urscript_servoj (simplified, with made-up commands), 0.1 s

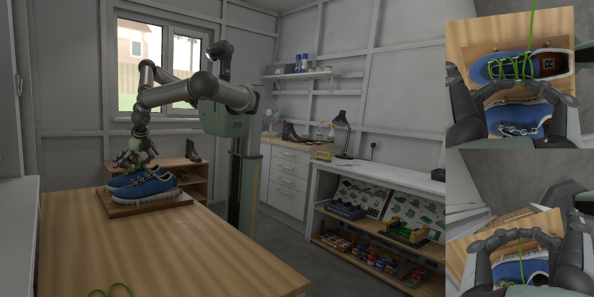R joints 123 21 -129 118 -67 17 10, 450 -179 938, -3 -21 -98, -97 23 -2, 0, tips 0 -9 129, 23 83 143, 0 3 131, -23 89 140. L joints 100 31 -106 102 -58 16 154, 512 39 923, -6 -36 -93, -98 17 0, 15, tips 0 18 129, 23 -101 130, 0 -16 131, -23 -100 132. Torso joints 712. Base. Camera 821 1224 1216, -53 -83 -17, -85 53 5
right: servoj([2.1442, 0.3740, -2.2504, 2.0535, -1.1682, 0.3030, 0.1817])
right: rq_move(255)
right: set_thumb([0.000, -0.009, 0.129])
right: set_index([0.023, 0.083, 0.143])
right: set_middle([0.000, 0.003, 0.131])
right: set_ring([-0.023, 0.089, 0.140])
left: servoj([1.7490, 0.5444, -1.8583, 1.7876, -1.0091, 0.2739, 2.6930])
left: rq_move(224)
left: set_thumb([0.000, 0.018, 0.129])
left: set_index([0.023, -0.101, 0.130])
left: set_middle([0.000, -0.016, 0.131])
left: set_ring([-0.023, -0.100, 0.132])
set_torso([0.712])
set_base([0.000, 0.000, 0.0000])

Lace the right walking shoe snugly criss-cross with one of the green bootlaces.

right: servoj([2.1424, 0.3767, -2.2549, 2.0471, -1.1672, 0.3014, 0.1725])
right: set_thumb([0.000, 0.000, 0.123])
right: set_middle([0.000, -0.011, 0.122])
left: rq_move(223)
left: set_index([0.023, -0.103, 0.129])
left: set_ring([-0.023, -0.104, 0.128])
set_base([0.000, 0.000, -0.0003])
